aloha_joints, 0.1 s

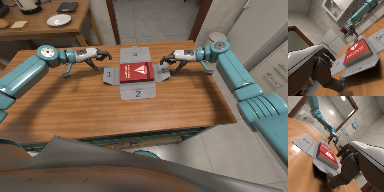R joints 65 13 -42 50 109 -75 -81, 578 -18 57, -3 55 -84, -5 84 55, 41, tips 15 9 117, 15 85 118, 6 43 74. L joints 26 59 -19 92 119 -44 -65, 540 301 58, 35 -42 -84, -53 65 -55, 41, tips 16 -9 117, 15 -85 118, 6 -44 74. Torso joints 264. Base. Camera 152 14 463, 50 11 -86, 20 -98 0
[0.450, 1.021, -0.328, 1.612, 2.072, -0.764, -1.142, 0.42, 0.016, -0.009, 0.117, 0.015, -0.085, 0.118, 0.006, -0.044, 0.074, 1.132, 0.231, -0.727, 0.874, 1.896, -1.306, -1.420, 0.42, 0.015, 0.009, 0.117, 0.015, 0.085, 0.118, 0.006, 0.043, 0.074, 0.264, 0.000, 0.000, 0.000]

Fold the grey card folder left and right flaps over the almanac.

[0.446, 0.975, -0.328, 1.552, 2.069, -0.782, -1.202, 0.43, 0.015, -0.008, 0.117, 0.015, -0.085, 0.118, 0.006, -0.043, 0.074, 1.123, 0.209, -0.726, 0.799, 1.900, -1.347, -1.495, 0.43, 0.016, 0.009, 0.117, 0.015, 0.086, 0.118, 0.006, 0.043, 0.074, 0.264, 0.000, 0.000, 0.000]
